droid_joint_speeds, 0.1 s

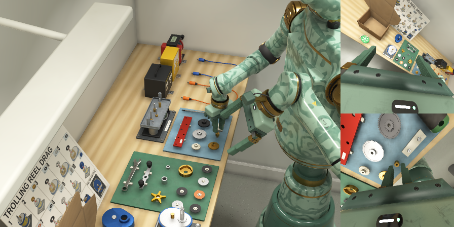R joints 6 38 -35 113 69 -112 -43, 302 -241 57, 0 0 -100, -86 -50 0, 20. L joints 64 79 -26 137 118 -104 -90, 391 306 518, 66 -17 -73, -2 -98 21, 110. Torso joints 473. Base. Camera 636 1298 1396, -7 -77 -63, -99 10 -1

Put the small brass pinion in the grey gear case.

[-0.04, -0.09, 0.05, -0.13, -0.13, 0.09, 0.35, 0.82, 0.00, 0.00, 0.00, 0.00, 0.00, 0.00, 0.00, 0.00, 0.000, 0.000, 0.000, 0.00]
